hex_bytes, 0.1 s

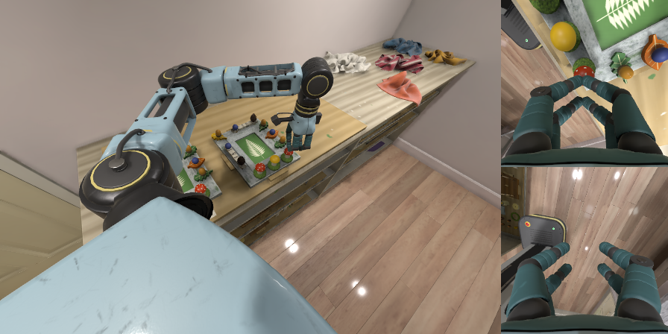R 460 375 -183, 0 100 0, 82 0 -58, 40, tips 18 -28 131, 19 28 131, -19 28 131, -19 -28 131. L 147 404 388, 0 100 0, -11 0 99, 0, tips 19 3 129, 19 -9 129, -19 -9 130, -19 3 130. Base. Head 46 53. Camera 1345, 0 80 60, 100 0 0

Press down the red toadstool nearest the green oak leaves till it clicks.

800800800800800800A46800800800800800800800800800800800800801801833800800800FFF8008008008007EE8088007EA803800816809800800800800800
